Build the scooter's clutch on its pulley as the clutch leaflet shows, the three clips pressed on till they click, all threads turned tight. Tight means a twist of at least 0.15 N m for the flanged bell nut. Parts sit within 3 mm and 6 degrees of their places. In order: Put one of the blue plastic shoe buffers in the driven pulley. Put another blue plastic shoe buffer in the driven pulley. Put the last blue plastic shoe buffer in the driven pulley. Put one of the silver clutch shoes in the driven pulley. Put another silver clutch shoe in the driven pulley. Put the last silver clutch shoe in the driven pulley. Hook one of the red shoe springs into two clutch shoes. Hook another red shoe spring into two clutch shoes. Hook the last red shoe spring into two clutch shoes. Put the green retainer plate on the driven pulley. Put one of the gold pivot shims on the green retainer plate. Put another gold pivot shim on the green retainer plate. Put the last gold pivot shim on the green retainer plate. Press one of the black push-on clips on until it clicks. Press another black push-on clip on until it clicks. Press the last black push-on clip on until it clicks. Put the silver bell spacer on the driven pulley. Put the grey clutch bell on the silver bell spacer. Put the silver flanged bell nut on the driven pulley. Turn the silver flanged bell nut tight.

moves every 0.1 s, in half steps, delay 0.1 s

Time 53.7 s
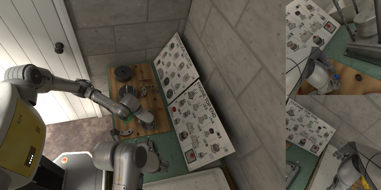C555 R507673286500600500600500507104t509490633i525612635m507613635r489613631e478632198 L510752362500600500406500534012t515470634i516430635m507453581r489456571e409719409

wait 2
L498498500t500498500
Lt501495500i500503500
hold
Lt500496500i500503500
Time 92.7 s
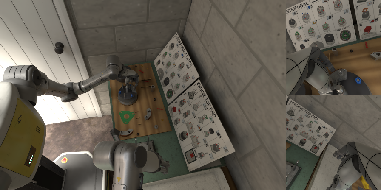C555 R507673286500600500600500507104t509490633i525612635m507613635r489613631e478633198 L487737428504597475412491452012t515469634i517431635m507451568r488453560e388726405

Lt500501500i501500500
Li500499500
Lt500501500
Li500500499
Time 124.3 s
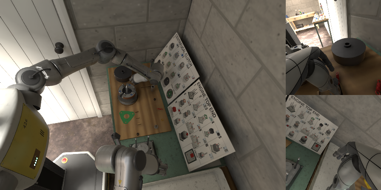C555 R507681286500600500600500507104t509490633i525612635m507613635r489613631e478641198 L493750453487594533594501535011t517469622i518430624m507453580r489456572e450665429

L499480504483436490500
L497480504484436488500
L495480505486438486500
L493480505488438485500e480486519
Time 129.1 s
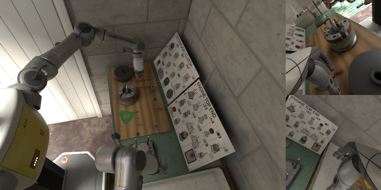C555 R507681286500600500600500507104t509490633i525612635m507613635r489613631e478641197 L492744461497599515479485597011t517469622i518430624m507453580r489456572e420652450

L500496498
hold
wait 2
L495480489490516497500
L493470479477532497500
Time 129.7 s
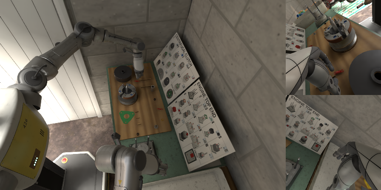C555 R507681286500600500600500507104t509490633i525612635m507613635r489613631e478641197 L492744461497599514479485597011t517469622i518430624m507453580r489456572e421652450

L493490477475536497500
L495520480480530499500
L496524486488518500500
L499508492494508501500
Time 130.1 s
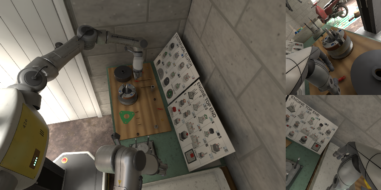C555 R507681286500600500600500507104t509490633i525612635m507613635r489613631e478641197 L492744456500600499502501600011t517469622i518430624m507453580r489456572e426659446

hold
hold
L496518497
L496538499500498500500e522524483
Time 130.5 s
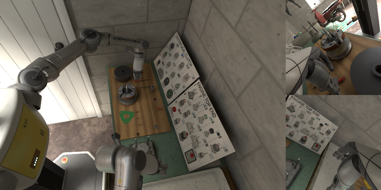C555 R507681286500600500600500507104t509490633i525612635m507613635r489613631e478641197 L492745456500600498504502600011t517469622i518430624m507453580r489456572e427660446

L496546499
L500536498
L498530496
L496520497502500500500
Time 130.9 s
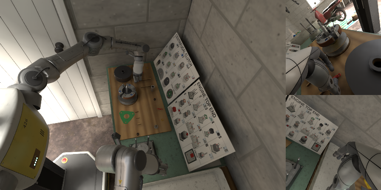C555 R507681286500600500600500507104t509490633i525612635m507613635r489613631e478641197 L492754456500600497503503600011t517469622i518430624m507453580r489456572e431665443

L496508497
L498500498
hold
hold
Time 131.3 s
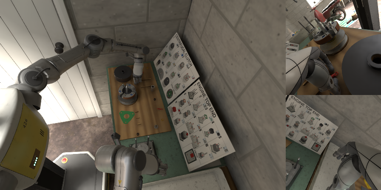C555 R507681286500600500600500507104t509490633i525612635m507613635r489613631e478641197 L491756456500600498503502600011t517469622i518430624m507453580r489456572e431666442

Lt500498500i500502500
Lt501495500i501505500
hold
Lt501495500i501505500
Lt501495500i500505500
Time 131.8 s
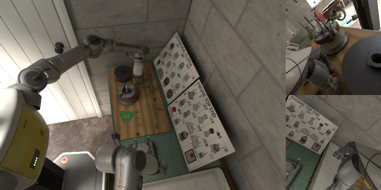C555 R507681286500600500600500507104t509490633i525612635m507613635r489613631e478641198 L492756456500600498503502600005t517464622i519434624m507453580r489456572e431666442

Lt501495500i500505500
Lt501495500i500505500
Lt501495500i501505500
Lt500499499i500501499
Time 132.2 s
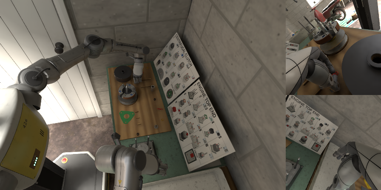C555 R507681286500600500600500507104t509490633i525612635m507613635r489613631e478641198 L492756456500600498503502600000t518459623i519439624m507453580r489456572e431666442

Lt500496498i501504498m500500498r500500498
Lt500496498m500500496r500500497
L498492496r500500497
L498480496m500500497r500500497
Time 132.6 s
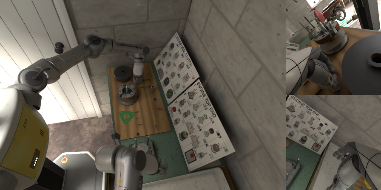C555 R507681286500600500600500507104t509490633i525612635m507613635r489613631e478641198 L492756456500600498503502600000t518459622i519439623m507453577r489456569e431666443

L498454496t500495498i500504498m500500497r500500497
L498426496502504500500t500494498i500505498m500500497r500500497
L495400491504512501500m500500497r500499497
L489388479506520501500m500500497r500499497e480426519
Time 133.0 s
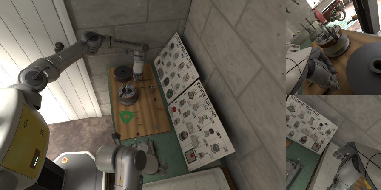C555 R507681286500600500600500507104t509490633i525612635m507613635r489613631e478641197 L491746456500600499505501600000t518458622i519440623m507453574r489456566e426657447

L476394455508528503500i501505498m500500497r500499497
L461410430510534503500t500495498m500500497r500499497
L450434410512538502500
L445450400514540502500m500499498r500499498
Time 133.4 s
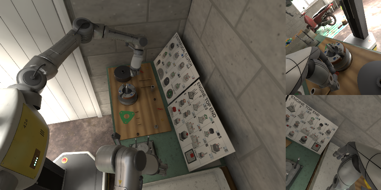C555 R507681286500600500600500507104t509490633i525612635m507613635r489613631e478641197 L486726446499600506525494597000t518458622i519440623m507453570r489455562e416641451

L442460394514542502500
L442466392512540500500
L440478393510538499500
L441498399510534499500e504490498
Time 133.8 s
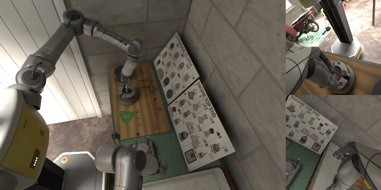C555 R507681286500600500600500507104t509490633i525612635m507613635r489613631e478641198 L475719425502599517551484585000t518458622i519440623m507452569r489454560e410635453

L456538425508526499500
L476572457504518499500
L492576483500510500500
L497558494
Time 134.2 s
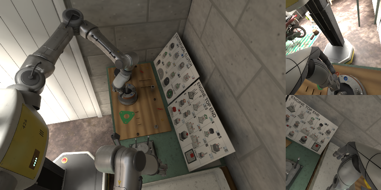C555 R507681286500600500600500507104t509490633i525612635m507613635r489613631e478641198 L468728413506597522564479574000t518458622i519440623m507452569r489454560e413639452

L498528498
L496508497500500500500
hold
hold
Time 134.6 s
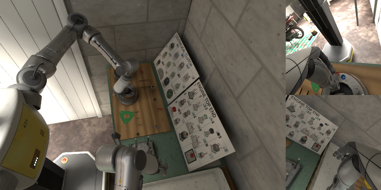C555 R507681286500600500600500507104t509490633i525612635m507613635r489613631e478641198 L468733412506598521565480573000t518458622i519440623m507452569r489454560e414641452

hold
hold
L500498500
L500498500
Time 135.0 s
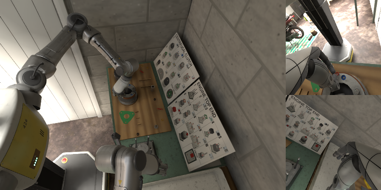C555 R507681286500600500600500507104t509490633i525612635m507613635r489613631e478641198 L468733413506598521565480573000t518458622i519440623m507452569r489454560e414641452

hold
hold
L498500498500492500500
L498502498502486498500
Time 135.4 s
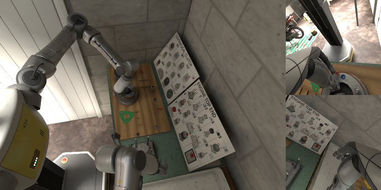C555 R507681286500600500600500507104t509490633i525612635m507613635r489613631e478641198 L468734413506598521564480575000t518458622i519440623m507452569r489454560e414641452

L498504498502488498500
L498506498
L498506498
L498504498
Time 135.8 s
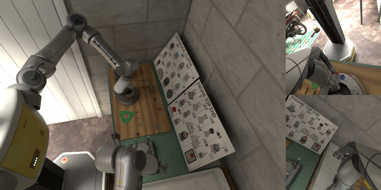C555 R507681286500600500600500507104t509490633i525612635m507613635r489613631e478641198 L468735413506597522559479578000t518458622i519440623m507452569r489454560e414642452

L498504498
L498504498
L498506498
L498506498
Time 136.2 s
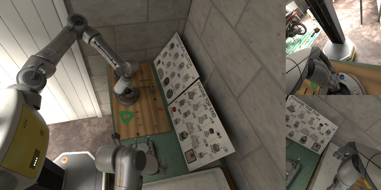C555 R507681286500600500600500507104t509490633i525612635m507613635r489613631e478641198 L468736413506597522559479578000t518458622i519440623m507452569r489454560e414642452

L499504496
L501500496
hold
L501498496
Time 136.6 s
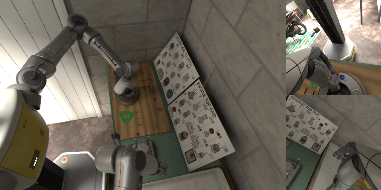C555 R507681286500600500600500507104t509490633i525612635m507613635r489613631e478641198 L468736413505597522559479578000t518459622i519441623m507452569r489454560e414642452

hold
hold
hold
L501500496t500497499i500502499
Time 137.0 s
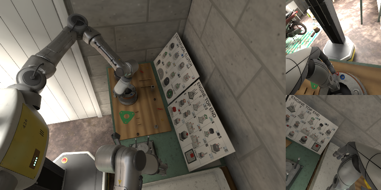C555 R507681286500600500600500507104t509490633i525612635m507613635r489613631e478641198 L468736412505597522559479578000t518459622i519441623m507452569r489454560e414642452

Lt500501500i500501500
Li500499500
L499498494t500501500
L499496496t500501500i500498500
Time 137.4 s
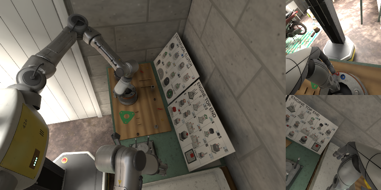C555 R507681286500600500600500507104t509490633i525612635m507613635r489613631e478641198 L469736412506597522559479578000t518460622i519440623m507452569r489454560e415643452

L498490496t500501500i500498500
L498464498t499503500i499496500
L498434498500496500500m500501503r500501503
L500410500498474500500m500500506r500502506
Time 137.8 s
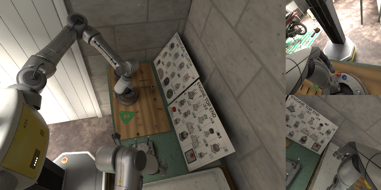C555 R507681286500600500600500507104t509490633i525612635m507613635r489613631e478641198 L469730412506597522559479578002t518463622i519436623m507452569r489454561e413639452

L503404506496450501500m500500506r500503507e462446505
L514432529494436501500t500501500i500499500m499500507r500501506e462460505
L527468551492430501500m499500502r500500505e472478504
L532500562492428501500m500500502
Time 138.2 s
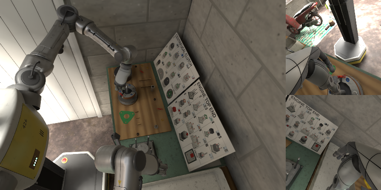C555 R507681286500600500600500507104t509490633i525612635m507613635r489613631e478641198 L471716417497598519523482596004t517464622i519434623m507453577r489456569e405631453

L534512564494428499500m500500502
L530518559496430497500m500501504
L525516555495430495500m500500502
L523516554497430494500m500500502
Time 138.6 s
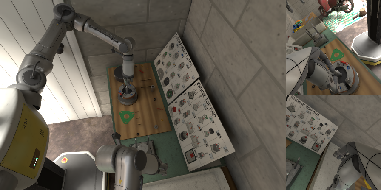C555 R507681286500600500600500507104t509490633i525612635m507613635r489613631e478641198 L478720429490599511473487596004t517464622i519434623m507453579r489456571e400630454

L523516554497430494500
L525518553497430492500
L525516553497428492500
L523516552499428492500
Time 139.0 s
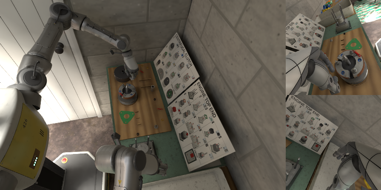C555 R507681286500600500600500507104t509490633i525612635m507613635r489613631e478641197 L483723441490599503430491571004t517464622i519434623m507453580r489456571e396629455

L522516550501430492500
L521516552501430492500
L523516552501428492500
L522516550503432494500
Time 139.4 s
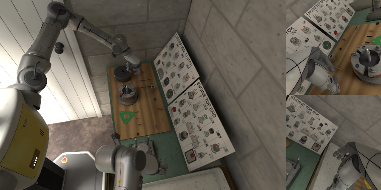C555 R507681286500600500600500507104t509490633i525612635m507613635r489613631e478641197 L488727452494600498404494528004t517464622i519434623m507453580r489456571e393629455

L524516545503438494500
L524516547503438492500
L527518553505432491500
L530522561505430491500
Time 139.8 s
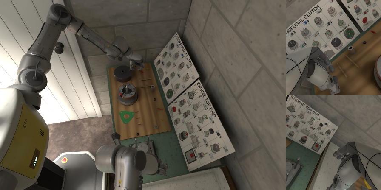C555 R507681286500600500600500507104t509490633i525612635m507613635r489613631e478641197 L493730463498600498402498482004t517464622i519434623m507453580r489456571e393634456

L535526568505430493500
L535534568505440495500
L532546560505454495500
L521552540506472497500
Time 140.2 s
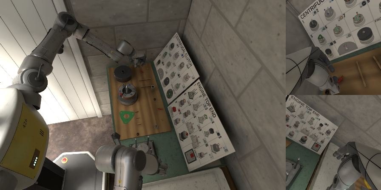C555 R507681286500600500600500507104t509490633i525612635m507613635r489613631e478641197 L501737477502600500417501444004t517464622i519434623m507453580r489456571e399646456

L508550517
L500532500
L498512496
L498500496
